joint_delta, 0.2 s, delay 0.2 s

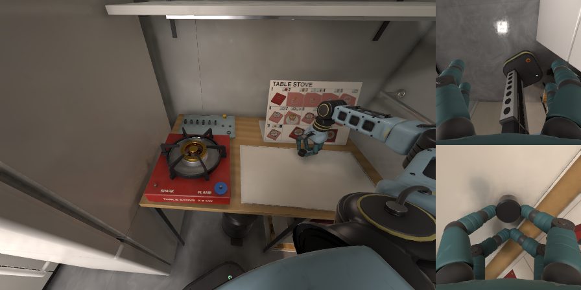R joints 65 92 -81 76 95 -75 -17, 364 -622 882, 0 0 -100, 100 2 0, 28, tips 19 -22 130, 19 22 131, -19 8 128, -19 -3 127. L joints 77 141 -46 133 -61 110 -34, 156 458 1133, -5 7 -100, 83 -55 -8, 112, tips 19 66 131, 19 -66 131, -19 -66 131, -19 66 131. Torso joints 695. Base. Head -26 45. Camera 124 -37 1397, 63 -31 -71, -44 -90 0

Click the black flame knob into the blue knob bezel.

R515568544740470450680485t500514496i500478492m500488493r500512493 B500500500
